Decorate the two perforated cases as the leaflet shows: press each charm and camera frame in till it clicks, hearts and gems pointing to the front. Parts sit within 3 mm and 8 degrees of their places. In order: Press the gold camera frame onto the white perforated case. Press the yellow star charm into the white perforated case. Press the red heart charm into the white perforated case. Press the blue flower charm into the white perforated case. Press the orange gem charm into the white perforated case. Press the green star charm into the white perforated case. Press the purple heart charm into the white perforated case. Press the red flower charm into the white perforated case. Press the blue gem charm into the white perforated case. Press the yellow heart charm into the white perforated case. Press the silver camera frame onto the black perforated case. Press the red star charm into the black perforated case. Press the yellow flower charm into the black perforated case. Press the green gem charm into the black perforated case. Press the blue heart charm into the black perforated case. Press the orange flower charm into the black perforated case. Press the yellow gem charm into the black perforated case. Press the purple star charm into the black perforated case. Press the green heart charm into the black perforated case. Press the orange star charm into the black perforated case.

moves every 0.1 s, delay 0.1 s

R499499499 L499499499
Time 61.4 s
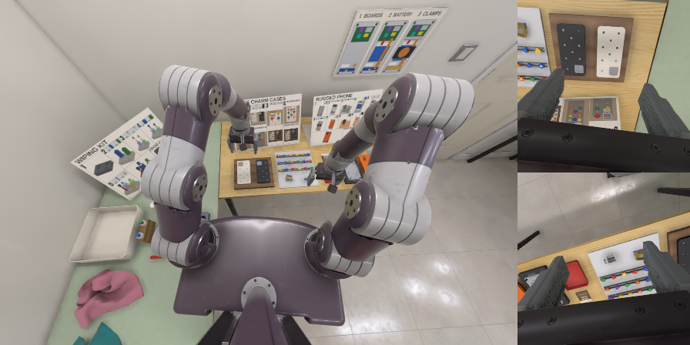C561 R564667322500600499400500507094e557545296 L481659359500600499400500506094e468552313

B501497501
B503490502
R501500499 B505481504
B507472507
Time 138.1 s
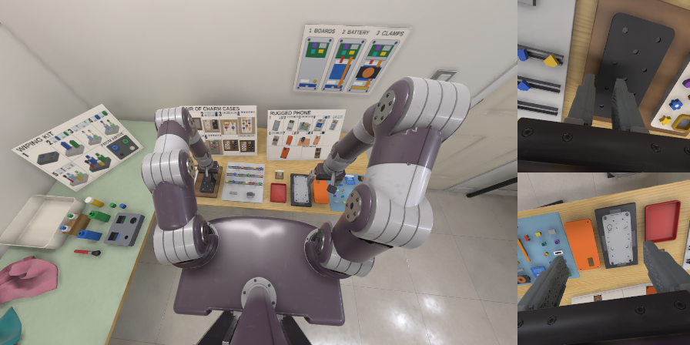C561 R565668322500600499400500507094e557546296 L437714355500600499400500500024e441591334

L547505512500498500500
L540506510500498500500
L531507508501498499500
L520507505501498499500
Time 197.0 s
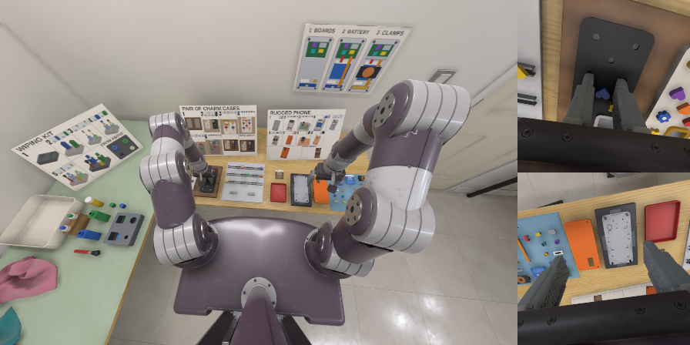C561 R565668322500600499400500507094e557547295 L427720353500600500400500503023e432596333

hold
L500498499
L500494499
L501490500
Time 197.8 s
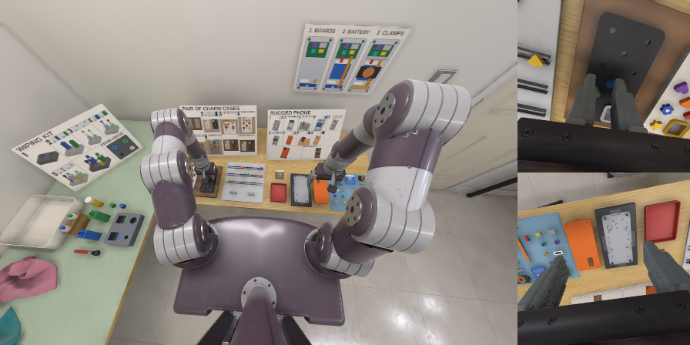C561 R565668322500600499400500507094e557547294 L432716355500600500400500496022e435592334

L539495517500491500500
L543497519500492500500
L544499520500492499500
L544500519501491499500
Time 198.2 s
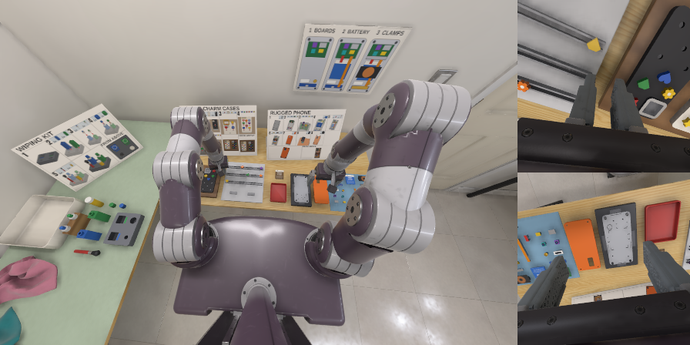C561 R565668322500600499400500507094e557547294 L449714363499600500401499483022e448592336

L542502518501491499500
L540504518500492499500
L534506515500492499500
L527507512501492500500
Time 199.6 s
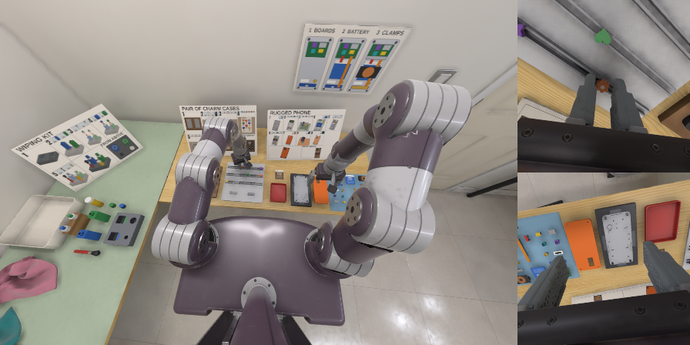C561 R564668322500600499400500507094e557547294 L474719374500600501408500461022e467603337

L500508500
L500505499
hold
hold
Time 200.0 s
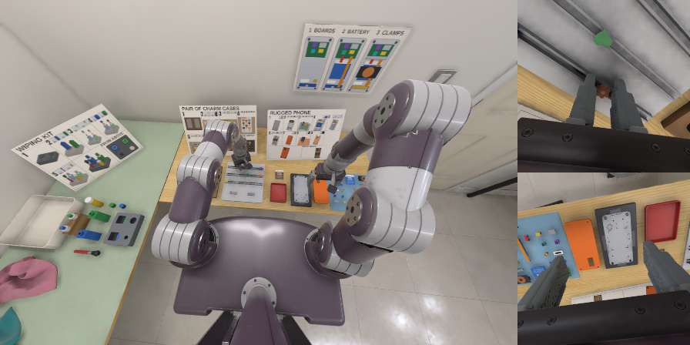C561 R564668321500600499400500507094e557547294 L474722374500600500408499461022e467606337

hold
L499499500500500499478
hold
L500499499500500500500
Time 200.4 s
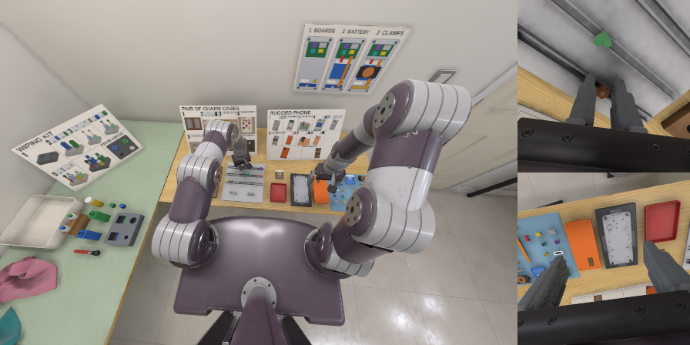C561 R564668322500600499400500507094e557547294 L474723374500600500408500461022e467606337

hold
L500498499
L500494499
L498489498500501500500
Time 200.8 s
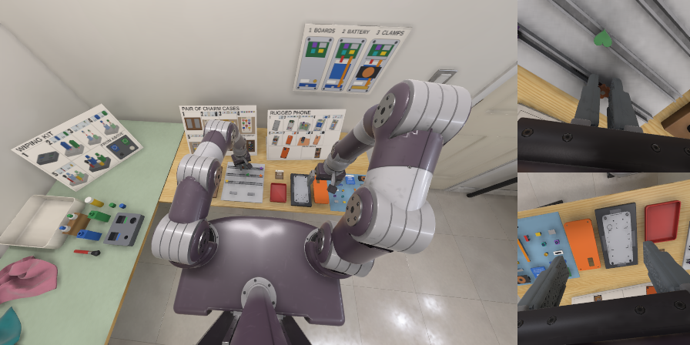C561 R564668321500600499400500507094e557547294 L474722374500600499408500461015e467606337

L491486495500504500500
L482486490500508500500
L472488485500509500500
L463491481499509500500
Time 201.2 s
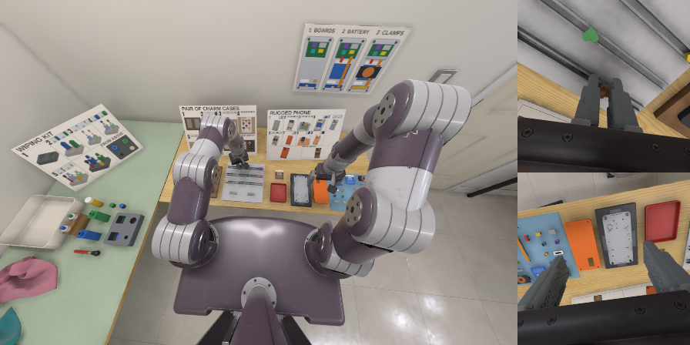C561 R564668321500600499400500507094e557547294 L470717372500600500406500467015e464600337

L456493478499509500500
L452495476500510501500
L451497475500510501500
L451498474499509501500
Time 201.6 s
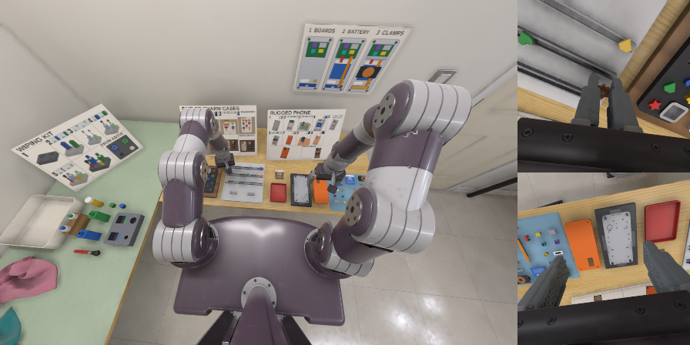C561 R564668322500600499400500507094e557547294 L452714364501600500402501481015e452593336

L452500474499509501500
L455502477500509501500
L461504480500510501500
L469504483499509501500
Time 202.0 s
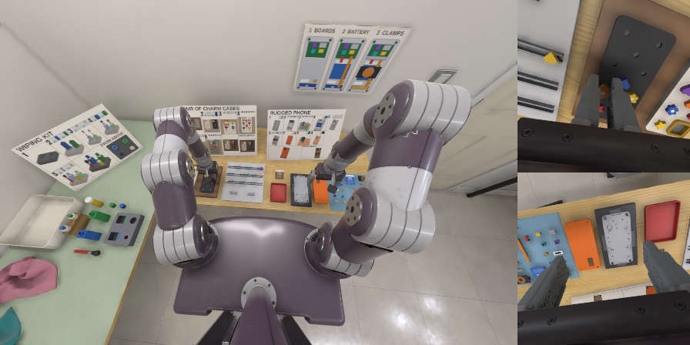C561 R565668322500600499400500507094e557547294 L432714353501600500400501495015e436590333

L479505488499507501500
L487505492500506500500
L494503496
L498501499
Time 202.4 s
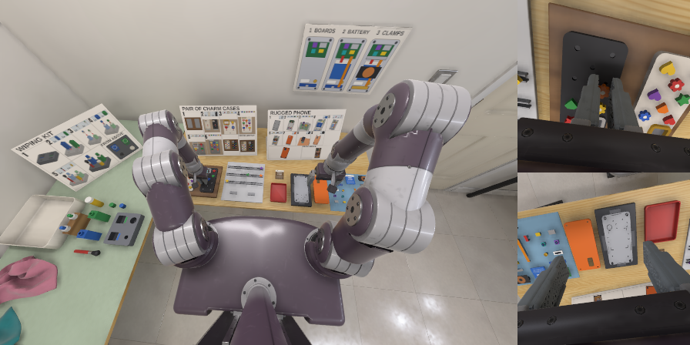C561 R565668322500600499400500507094e557547294 L422717348501600499400501507015e428592331

hold
hold
L501502499
L501505499
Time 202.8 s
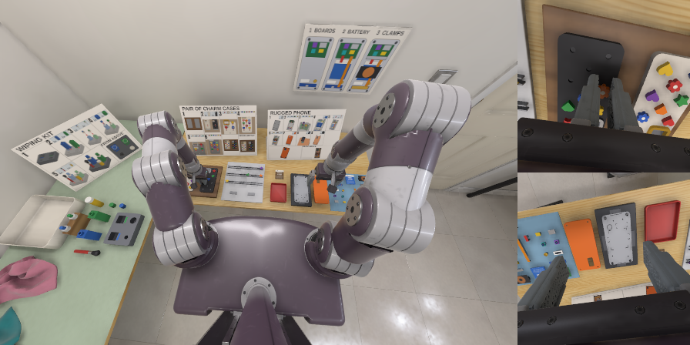C561 R565668322500600499400500507094e557547294 L421717348501600499400501507015e427593331

L500506499
L500507499
L500506499
L501506499
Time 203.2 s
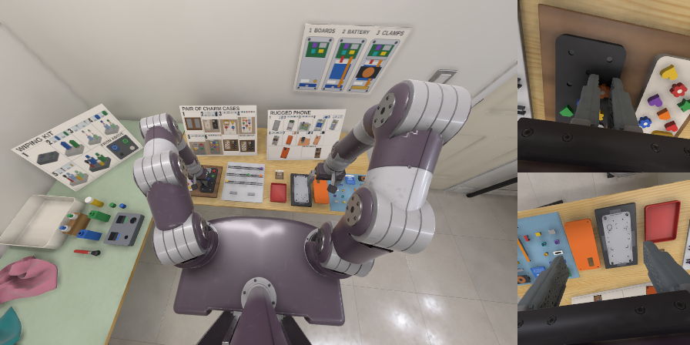C561 R565668322500600499400500507094e557547295 L421720348501600499400501507015e427595331

L501507499
hold
hold
L500503499
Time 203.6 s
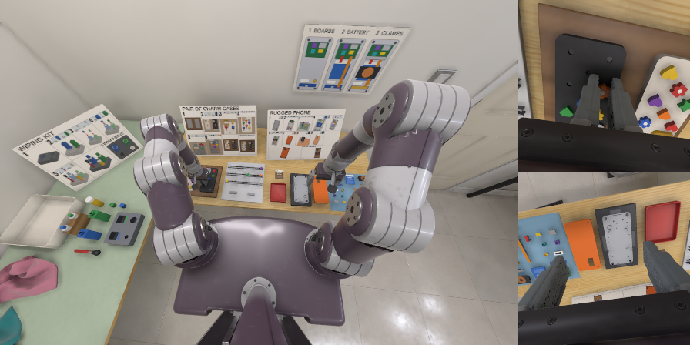C561 R564668322500600499400500507094e557547296 L421720349500600500400500507015e427596332

L500500499499501500510
L500499498500500500506
L500499499500500500500
hold
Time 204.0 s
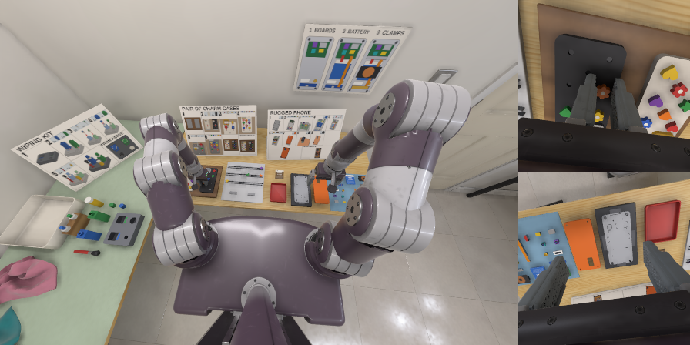C561 R565668322500600499400500507094e557547294 L421720348500600499400501507021e427595331

L501498499
L501494499
L502490499
L508488500
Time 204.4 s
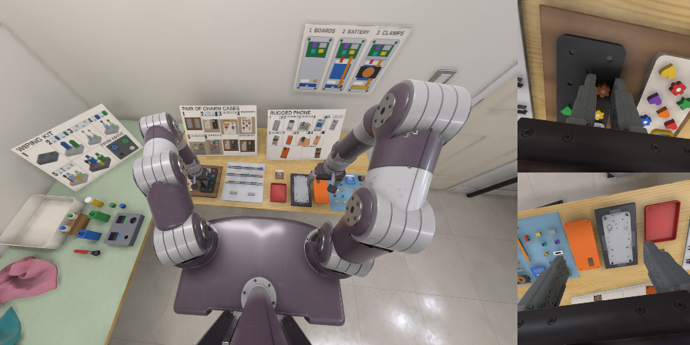C561 R565668322500600499400500507094e557547294 L421718348500600499400500508021e428594331

L517489500500500500503
L528491502
L537494503
L543498503501500500500
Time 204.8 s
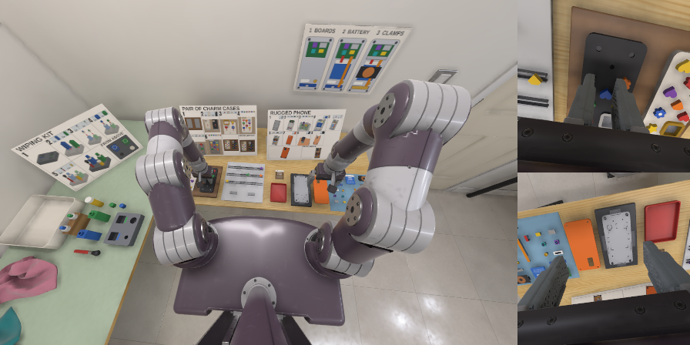C561 R565668322500600499400500507094e557547294 L431714349500600499400500508024e434590332

L545502503
L539506503
L530508502
L520509500
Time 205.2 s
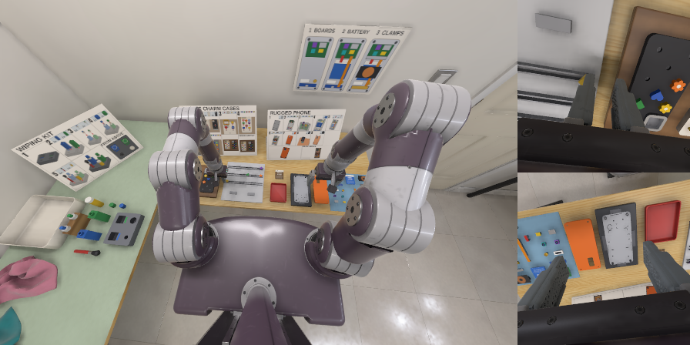C561 R564668322500600499400500507094e557547294 L448716350499600500400499508024e447590334

L511509500
L504506500
hold
hold
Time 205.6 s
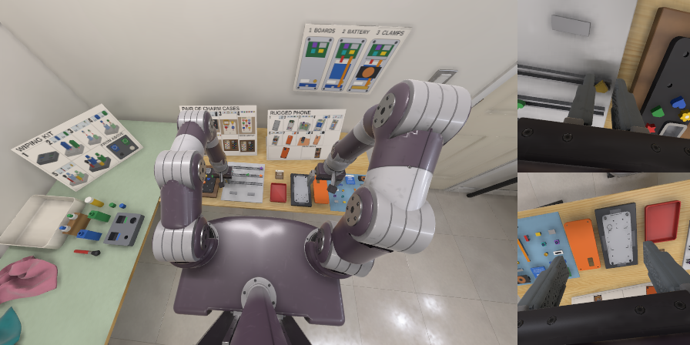C561 R565668322500600499400500507094e557547294 L452719351500600500400500508024e452594335

hold
L501504500500499500500
L502508500501498500500
L501507500
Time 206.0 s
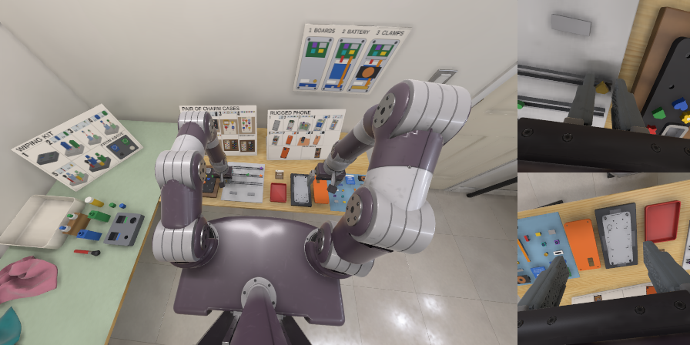C561 R565668322500600499400500507094e557547294 L452721351500600500400500507024e452595335

L500504499
hold
L500500499
L500500499500500500476
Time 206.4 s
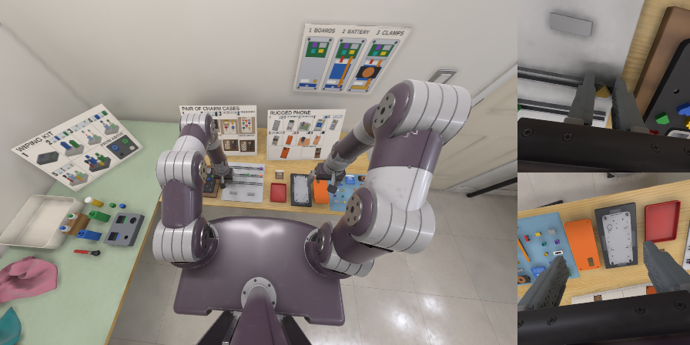C561 R565668322500600499400500507094e557547294 L452722351500600501400500506024e453597335

hold
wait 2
L499498499
L499493499
L499488499
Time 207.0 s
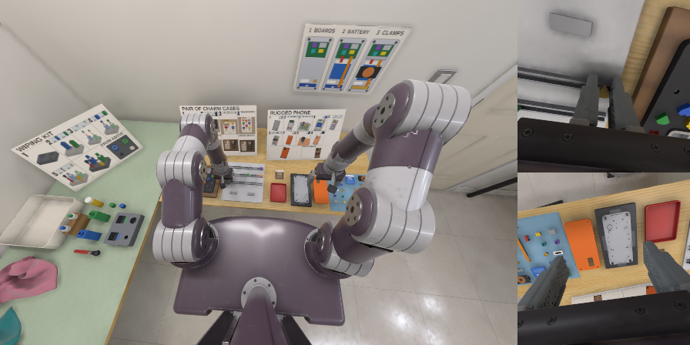C561 R564668322500600499400500507094e557547294 L452722351500600500400500506017e453597335

L494485498
L486483496
L473485494499501500500
L463490493
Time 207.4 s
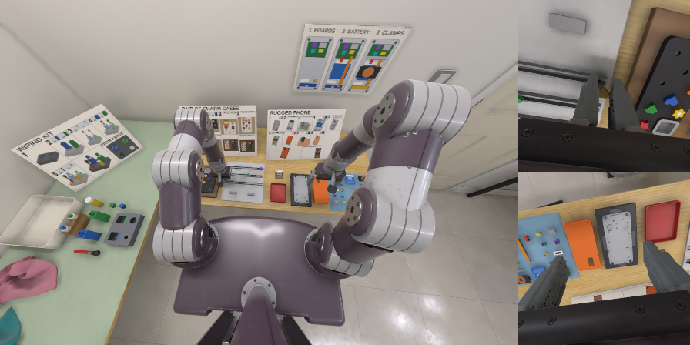C561 R564668322500600499400500507094e557547294 L449716350500600501400500506017e450591334

L464497493
Re500500500 L469503494e475502501
L478506495500501501500
L488507497
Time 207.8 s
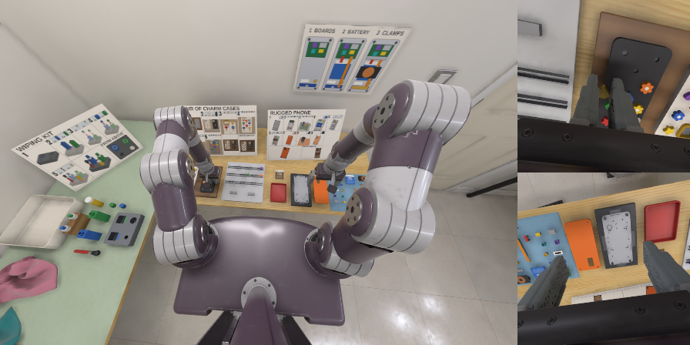C561 R565668322500600499400500507094e557547294 L435715348500600500400500507017e438589333

L495505498
hold
hold
hold
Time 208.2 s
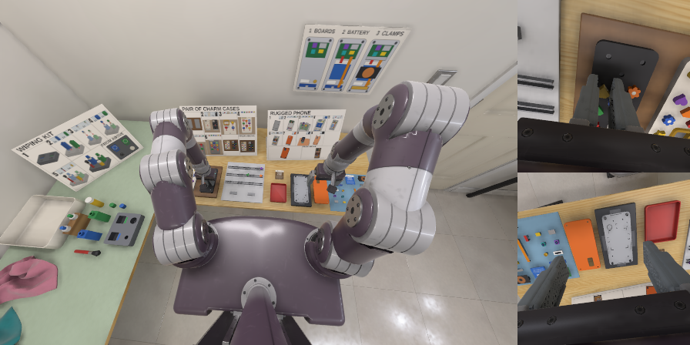C561 R565668322500600499400500507094e557547294 L431718347500600500400500508017e435592333

L501502499500501500500
L501505499
L500507499500501500500
L500507499
